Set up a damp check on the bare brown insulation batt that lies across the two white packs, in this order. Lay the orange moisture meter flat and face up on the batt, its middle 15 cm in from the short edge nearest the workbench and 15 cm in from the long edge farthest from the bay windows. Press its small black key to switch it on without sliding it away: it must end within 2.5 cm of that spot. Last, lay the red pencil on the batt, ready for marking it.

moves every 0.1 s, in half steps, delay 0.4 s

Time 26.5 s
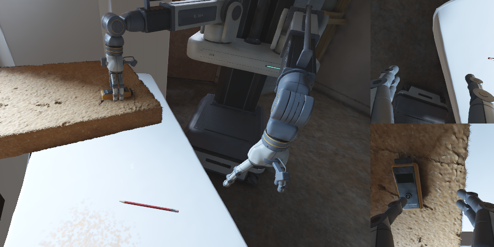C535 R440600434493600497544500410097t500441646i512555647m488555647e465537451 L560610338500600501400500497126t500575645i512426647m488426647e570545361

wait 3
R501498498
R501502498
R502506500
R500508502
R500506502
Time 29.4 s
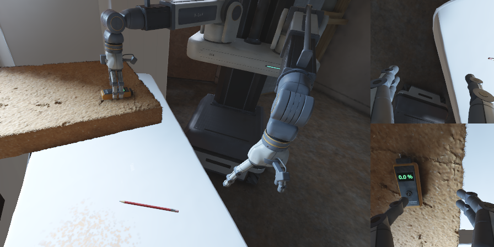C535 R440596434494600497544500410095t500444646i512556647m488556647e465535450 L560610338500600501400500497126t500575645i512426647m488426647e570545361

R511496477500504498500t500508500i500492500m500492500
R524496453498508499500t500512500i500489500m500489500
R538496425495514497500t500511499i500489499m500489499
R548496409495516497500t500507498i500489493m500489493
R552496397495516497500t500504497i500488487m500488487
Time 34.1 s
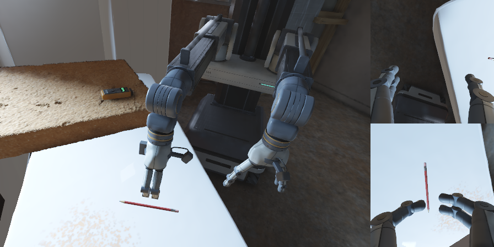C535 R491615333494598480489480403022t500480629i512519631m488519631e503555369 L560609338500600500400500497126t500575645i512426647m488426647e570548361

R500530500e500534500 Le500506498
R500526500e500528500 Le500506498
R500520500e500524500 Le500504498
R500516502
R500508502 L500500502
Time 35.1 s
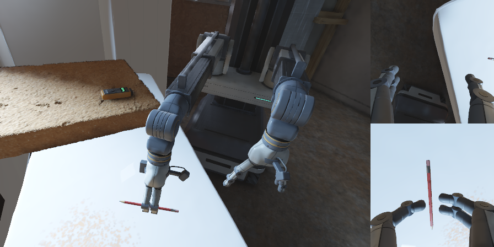C535 R491630333494598480489480403022t500480629i512519631m488519631e503571369 L560609338500600500400500497126t500575645i512426647m488426647e570551361

hold
R500498500
R500502500
R500504498498502500500
R500506498
R500506500
R500508500
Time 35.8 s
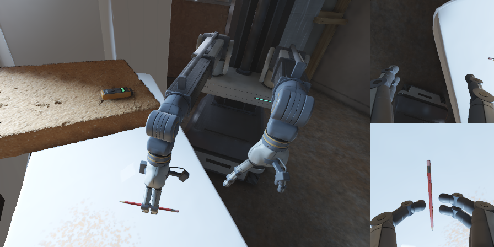C535 R491631333494598480489480403022t500480629i512519631m488519631e503571369 L560610338500600501400500497126t500575645i512426647m488426647e570551361

R500508500
R500510500
R500508502
R500506502
R500504500
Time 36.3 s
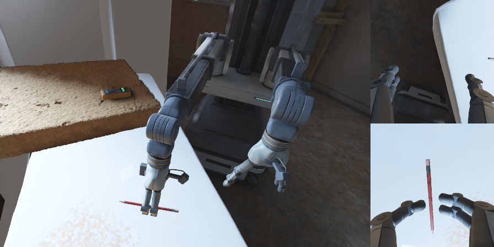C535 R491633333494598479488479403022t500480629i512519631m488519631e503573369 L560610338500600501400500497126t500575645i512426647m488426647e570551361

R500506500
R500506500
R500496500
R500496500
hold
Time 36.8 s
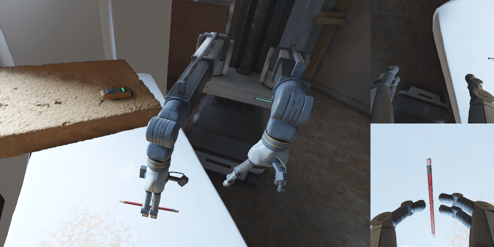C535 R491636333494598479488479403022t500480629i512519631m488519631e502575369 L560610338500600501400500497126t500575645i512426647m488426647e570551361

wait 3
Rt500501500i500499500m500499500
R500498502t500505500i500495500m500495500
R500500502
Rt500504500i500495500m500495500
R500500500t500503500i500495500m500495500
R500502500t500503500i500495500m500495500
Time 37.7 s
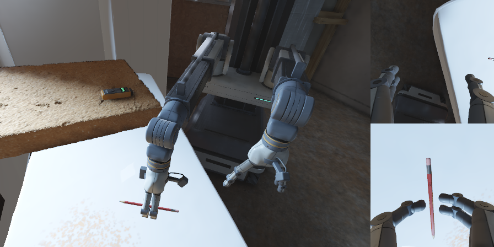C535 R491636333494598479488479403021t500480629i512519631m488519631e502576369 L560610338500600501400500497126t500575645i512426647m488426647e570551361

Rt500503500i500495500m500495500
R500502500t500503500i500495500m500495500
R500502500t500504500i500495500m500495500
Ri500495500m500495500
R500502500t500501501
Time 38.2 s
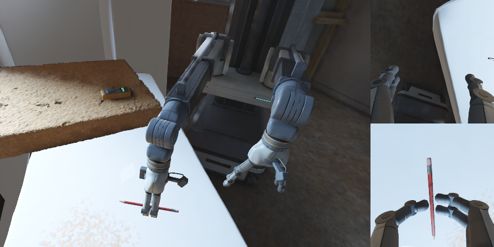C535 R491636333494598480488479403009t500486629i512512631m488512631e502576369 L560610338500600501400500497126t500575645i512426647m488426647e570551361

Rt500501499i500499498m500499498
Rt500502498i500498498m500498498
hold
R500498502
R497490503
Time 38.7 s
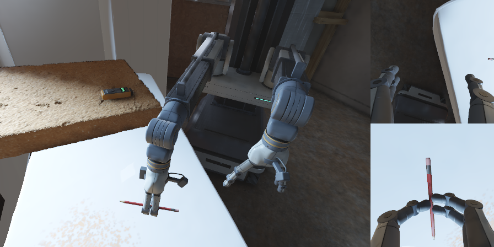C535 R491636333494598480488479403001t500489629i512507631m488507631e502576369 L560610338500600501400500497126t500575645i512426647m488426647e570551361

R492478508
R485466516502498500500
R475458526502496501500
R462454540504494501500
R449450553504494499500
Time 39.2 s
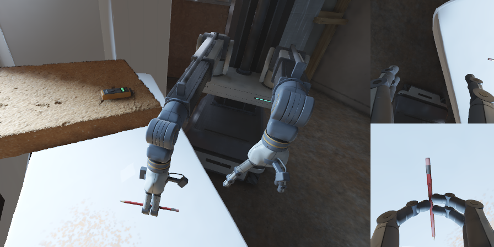C535 R491636333494598480488479403001t500489629i512507630m488507631e502576369 L560610338500600501400500497126t500575645i512426647m488426647e570551361

R435448566506494499500
R427448575506494499500
R426452577506494501500
R424454577506494501500
R424456577506494501500
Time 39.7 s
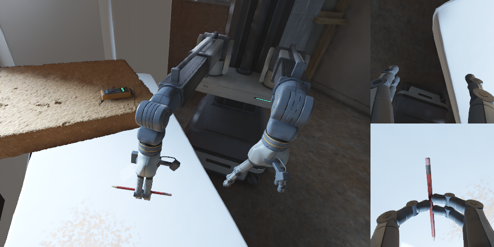C535 R483627341495598482491481402001t500489629i512507630m488507631e496568375 L560610338500600501400500497126t500575645i512426647m488426647e570551361

R422458580504494499500
R424460579504494499500
R422462580506494501500
R422462580506494501500
R421466582506494501500
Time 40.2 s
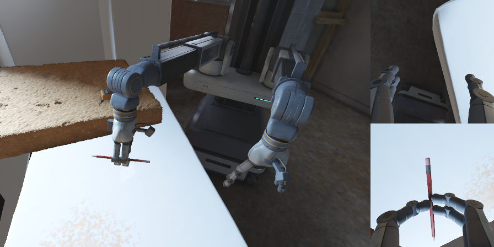C535 R464615360496599486496486401001t500489629i512507630m488507631e479557390 L560610338500600501400500497126t500575645i512426647m488426647e570551361

R421468582506494501500
R421472582506494501500
R421476582506494501500
R421480582504494501500
R421486582504494501500
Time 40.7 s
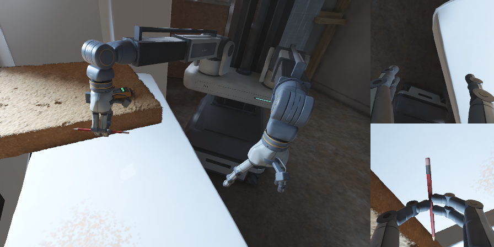C535 R445607380497599490502490401001t500489629i512507630m488507631e462550405 L560610338500600501400500497126t500575645i512426647m488426647e570551361

R419496585506494501500
R419508585506494501500
R426520577507494503500
R436528568505494503500
R451532553504496501500
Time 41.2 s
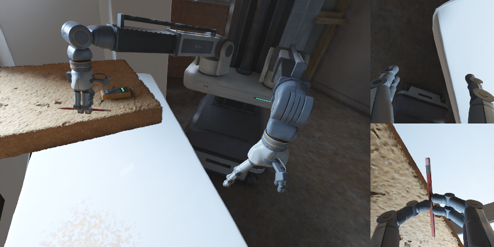C535 R425602401497600494507494400001t500489629i512507630m488507631e445545420 L560610338500600501400500497126t500575645i512426647m488426647e570551361

R467530536
R484520518502498501500
R494506508
hold
hold
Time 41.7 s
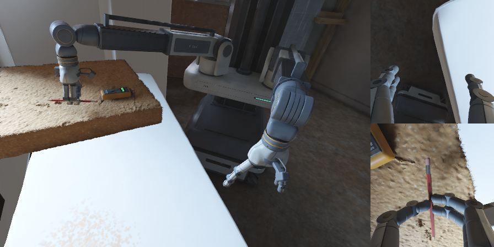C535 R407607419497600499512499401001t500489629i512507630m488507631e430550433 L560610338500600501400500497126t500575645i512426647m488426647e570551361

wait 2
R500498502
hold
R500500502
R502504500
R502506500
R500506500
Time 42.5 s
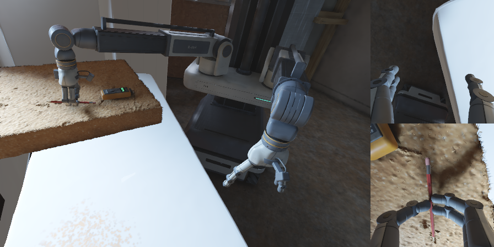C535 R405610421496600500513500401001t500489629i512507630m488507631e428553434 L560610338500600501400500497126t500575645i512426647m488426647e570551361

R500504502
R500504502
R502504501
R500504500
R500504500
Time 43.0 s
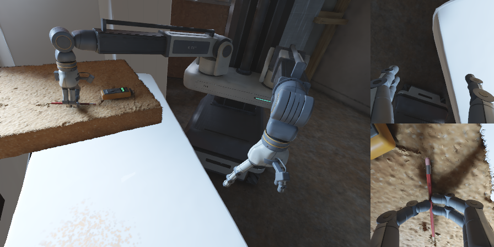C535 R405612421496600500513500401001t500489629i512507630m488507631e428554434 L560610338500600501400500497126t500575645i512426647m488426647e570551361

R500496502
hold
Ri500499500
hold
hold
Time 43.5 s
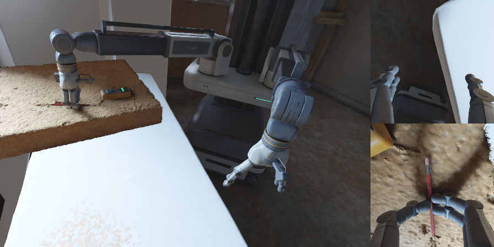C535 R404614421496600500513500401001t500489629i512507630m488507630e428555434 L560610338500600500400500497126t500575645i512426647m488426647e570551361

hold
R502496500t500502499i500499500m500499499
Rt500501500i500499500m500499500
R502494500t500499500i500501500m500501500
Rt500497500i500503500m500503500
